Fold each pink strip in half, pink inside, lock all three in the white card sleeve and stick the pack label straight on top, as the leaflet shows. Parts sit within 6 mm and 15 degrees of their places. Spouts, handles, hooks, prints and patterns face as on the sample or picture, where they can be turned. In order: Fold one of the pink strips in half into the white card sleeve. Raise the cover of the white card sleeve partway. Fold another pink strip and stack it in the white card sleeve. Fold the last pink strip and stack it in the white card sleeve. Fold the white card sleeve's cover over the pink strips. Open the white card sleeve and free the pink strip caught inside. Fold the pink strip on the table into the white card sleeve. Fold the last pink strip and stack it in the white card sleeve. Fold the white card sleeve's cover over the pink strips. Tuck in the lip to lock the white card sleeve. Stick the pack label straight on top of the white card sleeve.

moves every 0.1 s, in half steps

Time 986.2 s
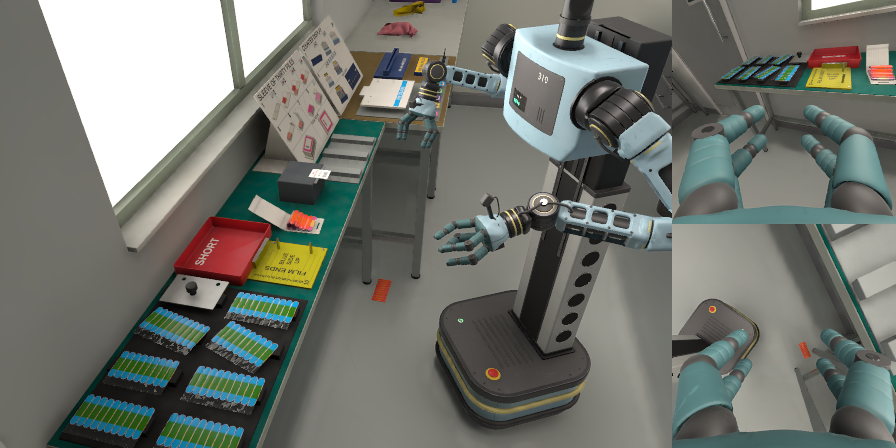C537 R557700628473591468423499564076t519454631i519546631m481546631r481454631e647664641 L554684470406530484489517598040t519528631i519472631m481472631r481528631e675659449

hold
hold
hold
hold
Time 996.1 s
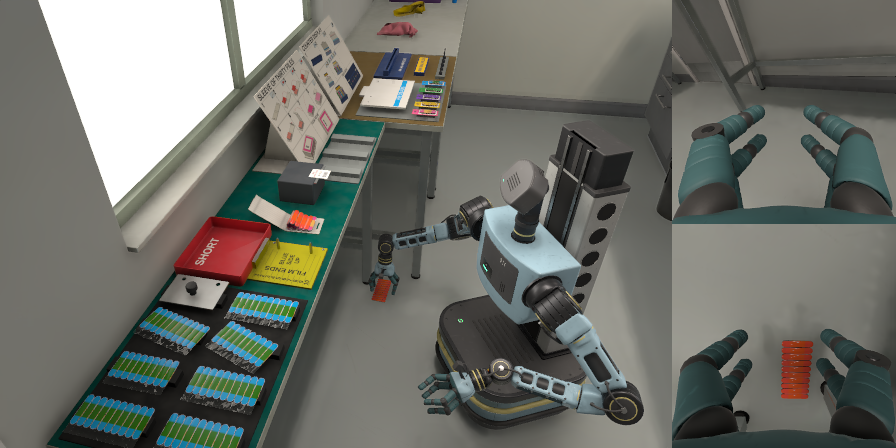C537 R538892655496599485404501526076t519454631i519546631m481546631r481454631e610810651 L554823471406530484489518598040t519528631i519472631m481472631r481528631e675800448

hold
hold
R500500500502500501500
hold
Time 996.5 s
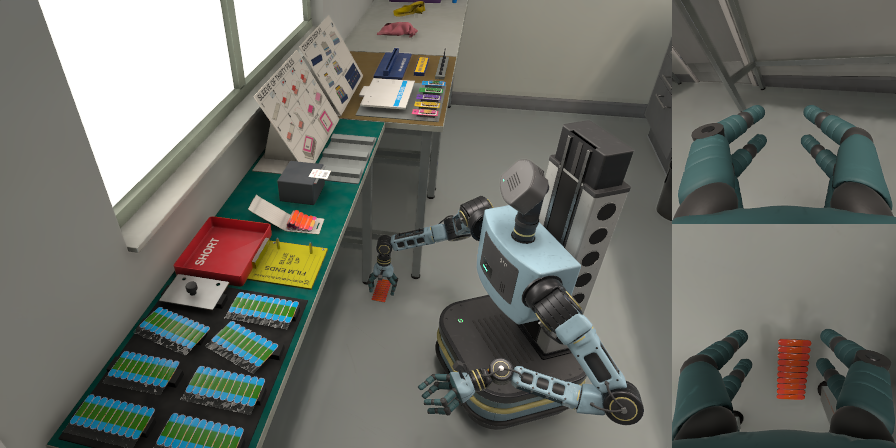C537 R538894656497599486403500525076t519454631i519546631m481546631r481454631e609810651 L554823471406530484489518598040t519528631i519472631m481472631r481528631e675800448

hold
R496514501498502501500
R488532505495504503500
R478558510491508501500
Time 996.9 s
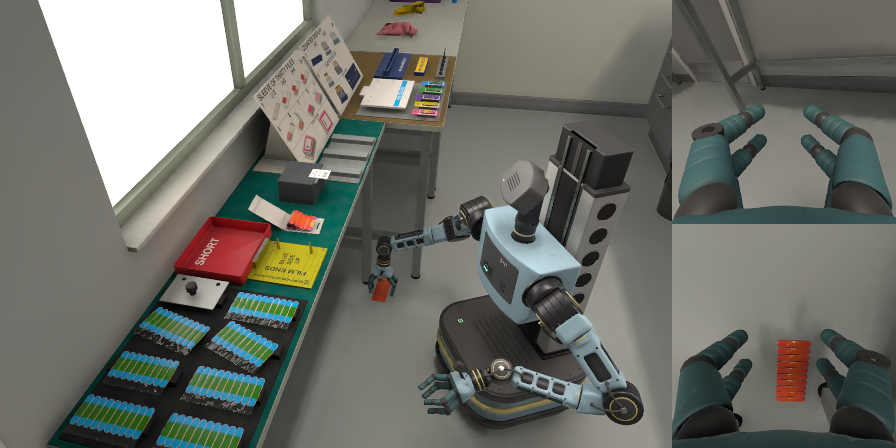C537 R537895656496599486403500525076t519454631i519546631m481546631r481454631e607811650 L554823471406530484489518598040t519528631i519472631m481472631r481528631e675800449

R475574513491508503500
R478576510491508503500
R486566506
R493550502
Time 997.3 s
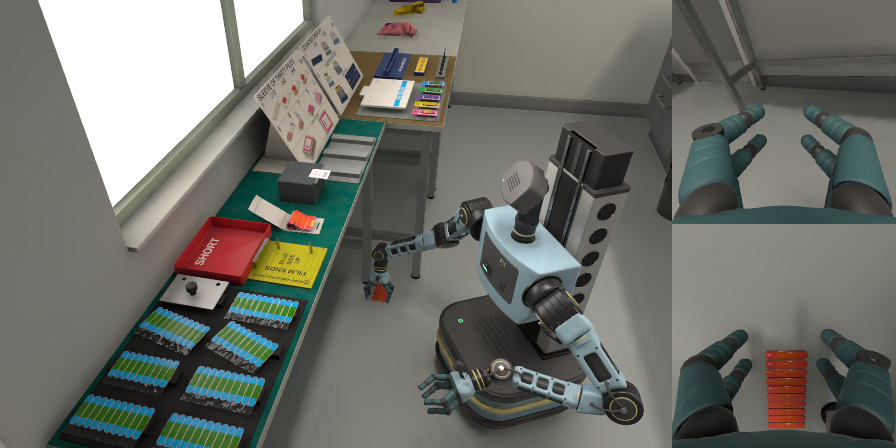C537 R533908658494598480405500530076t519454631i519546631m481546631r481454631e596813644 L554823471406530484489518598040t519528631i519472631m481472631r481528631e675800448

R498538501
R500522500
R500510500
hold
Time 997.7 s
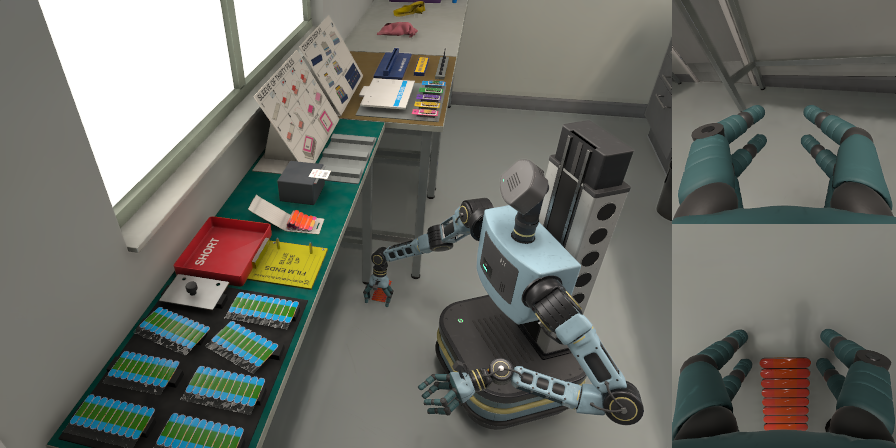C537 R533913658494598480405500530076t519454631i519546631m481546631r481454631e591814641 L554824471406530484489518598040t519528631i519472631m481472631r481528631e675800448

hold
hold
R500502500
R500504500
hold
